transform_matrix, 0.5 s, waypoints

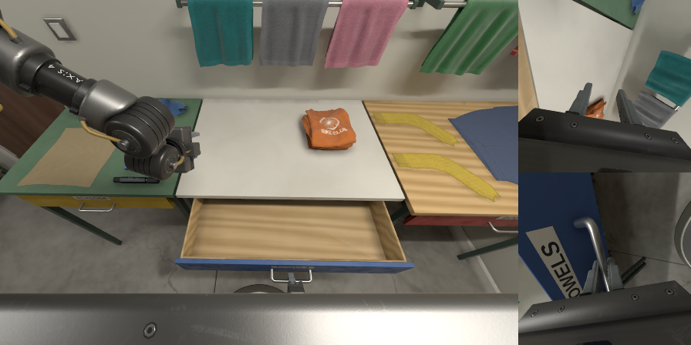R 237 -115 735, 76 0 -65, -65 1 -76, 12. L 542 188 1118, 78 -10 -62, 62 0 78, 44. Base. Head 0 54. Camera 125 0 1556, 58 0 -81, 0 -100 0
right matrix: -0.008 -0.654 0.756 0.237 -1.000 0.007 -0.004 -0.115 -0.003 -0.756 -0.654 0.735; gripper: 0.012
left matrix: 0.085 0.620 0.780 0.542 0.995 -0.004 -0.104 0.188 -0.061 0.785 -0.617 1.118; gripper: 0.044
base: 0.000 0.000 0.000
head: -0.001 0.950

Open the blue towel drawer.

right matrix: 0.004 -0.660 0.751 0.235 -1.000 0.002 0.006 -0.115 -0.005 -0.751 -0.660 0.735; gripper: 0.027
left matrix: 0.087 0.617 0.782 0.540 0.994 -0.006 -0.106 0.187 -0.060 0.787 -0.614 1.119
